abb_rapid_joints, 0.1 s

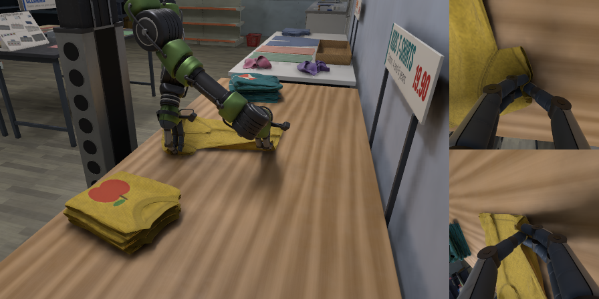R joints 10 29 30 74 -88 54, 580 -118 38, 8 57 -82, 2 -82 -57, 0, tips 0 -4 145, 12 3 147, -12 3 147. L joints -62 9 72 18 -48 142, 302 -217 18, 7 5 -100, 0 -100 -5, 0, tips 0 5 145, 12 -2 147, -12 -4 146. Torso joints 757. Base. Camera 741 -1092 504, -27 85 -45, 95 30 0
T_ROB_R: MoveAbsJ [9.6,29.3,29.6,73.6,-88.0,53.5], vmax, fine, tool0;
T_ROB_R: g_MoveTo 0.0;
T_ROB_R: Set_thumb [0.0,-4.3,144.7];
T_ROB_R: Set_index [11.5,3.4,147.1];
T_ROB_R: Set_middle [-11.5,2.7,147.2];
T_ROB_L: MoveAbsJ [-61.7,9.3,71.8,18.4,-47.6,141.8], vmax, fine, tool0;
T_ROB_L: g_MoveTo 0.0;
T_ROB_L: Set_thumb [0.0,5.0,144.8];
T_ROB_L: Set_index [11.5,-1.6,146.9];
T_ROB_L: Set_middle [-11.5,-4.4,146.1];
Set_torso [756.8];
Set_base [0.0,0.0,0.0];

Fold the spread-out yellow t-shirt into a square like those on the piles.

T_ROB_R: MoveAbsJ [9.0,26.7,35.4,72.5,-87.5,56.2], vmax, fine, tool0;
T_ROB_R: Set_thumb [0.0,27.2,122.1];
T_ROB_R: Set_index [11.5,-24.7,130.3];
T_ROB_R: Set_middle [-11.5,-24.5,130.4];
T_ROB_L: MoveAbsJ [-60.8,5.7,78.7,20.6,-48.2,140.4], vmax, fine, tool0;
T_ROB_L: Set_thumb [0.0,-26.3,122.2];
T_ROB_L: Set_index [11.5,25.4,130.0];
T_ROB_L: Set_middle [-11.5,21.7,130.9];
